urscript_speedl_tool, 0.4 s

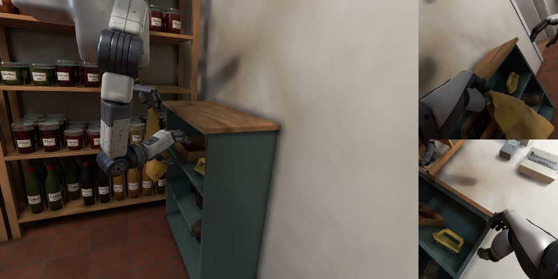R -94 255 698, 54 57 62, 39 -82 42, 60, tips 15 10 124, 21 84 126, 4 84 125, -12 85 121, -28 87 109. L -238 181 1019, 40 91 -9, -89 41 22, 0, tips 16 -42 123, 21 -56 125, 4 -55 124, -12 -51 122, -28 -53 109. Camera 982, 2 29 96, 100 -6 0

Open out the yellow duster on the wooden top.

speedl(in_tool([0.001, 0.079, -0.055, 0.00, 0.00, 0.00]), a=5) # right
rq_move(96) # right
set_thumb([0.000, 0.000, 0.000]) # right
set_index([0.000, 0.000, 0.000]) # right
set_middle([0.000, 0.000, 0.000]) # right
set_ring([0.000, 0.000, 0.000]) # right
set_little([0.000, 0.000, 0.000]) # right
speedl(in_tool([-0.001, -0.039, -0.087, 0.00, 0.00, 0.00]), a=5) # left
rq_move(254) # left
set_thumb([0.000, 0.000, 0.000]) # left
set_index([0.000, 0.000, 0.000]) # left
set_middle([0.000, 0.000, 0.000]) # left
set_ring([0.000, 0.000, 0.000]) # left
set_little([0.000, 0.000, 0.000]) # left
